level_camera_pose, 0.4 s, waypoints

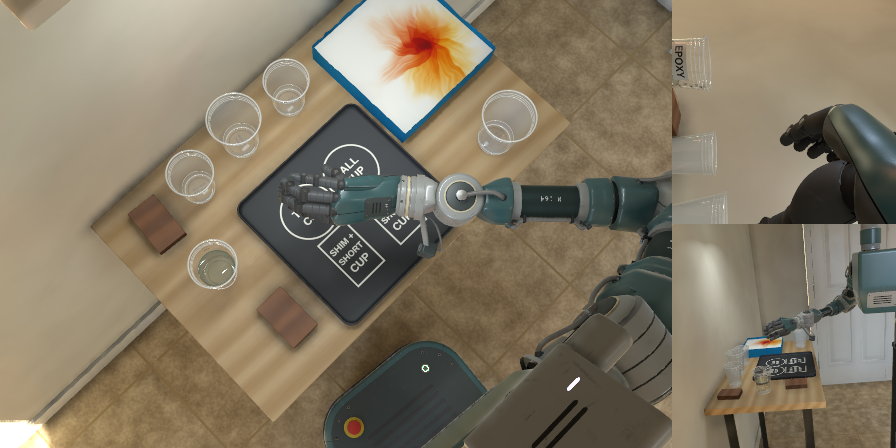R -30 1051 308, -74 39 55, -67 -46 -58, 78, tips 15 3 126, 21 95 127, 4 98 125, -12 97 122, -28 95 107. Base. Camera 1224, 1 97 23, 100 -1 0
R493763327426539555433454442078t500500500i500500500m500500500r500500500l500500500 B500500500

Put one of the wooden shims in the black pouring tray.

R489778301440539570420476445073t500504498i500496499m500495500r500498500l499501499
